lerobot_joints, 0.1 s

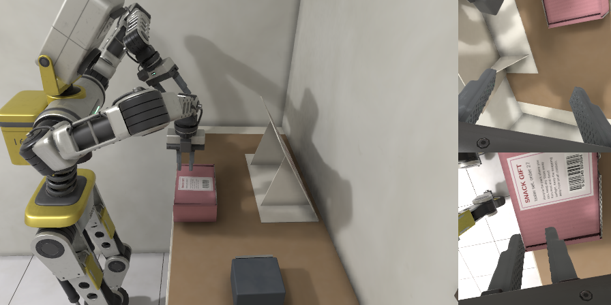R joints 122 20 -117 109 117 -68 166, 370 -45 178, -3 0 -100, 100 0 -3, 24. L joints 143 44 -99 135 -78 83 -31, 343 129 339, 57 0 -82, -71 50 -50, 80. Torso joints 467. Base. Camera 391 -981 808, 10 85 -52, 99 -9 6
{"right_j1.pos": 122.1, "right_j2.pos": 19.6, "right_j3.pos": -116.7, "right_j4.pos": 108.8, "right_j5.pos": 117.5, "right_j6.pos": -68.4, "right_j7.pos": 166.4, "right_grip.pos": 22, "left_j1.pos": 143.0, "left_j2.pos": 44.5, "left_j3.pos": -99.0, "left_j4.pos": 135.2, "left_j5.pos": -78.1, "left_j6.pos": 83.5, "left_j7.pos": -31.0, "left_grip.pos": 73, "t1.pos": 466.5, "forward.pos": 0.0, "left.pos": 0.0, "turn_left.pos": 0.0}

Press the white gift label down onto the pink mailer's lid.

{"right_j1.pos": 122.7, "right_j2.pos": 21.2, "right_j3.pos": -116.7, "right_j4.pos": 109.7, "right_j5.pos": 117.7, "right_j6.pos": -69.3, "right_j7.pos": 165.8, "right_grip.pos": 22, "left_j1.pos": 143.0, "left_j2.pos": 44.6, "left_j3.pos": -99.0, "left_j4.pos": 135.2, "left_j5.pos": -78.1, "left_j6.pos": 83.5, "left_j7.pos": -31.0, "left_grip.pos": 73, "t1.pos": 466.6, "forward.pos": 0.0, "left.pos": 0.1, "turn_left.pos": 0.0}
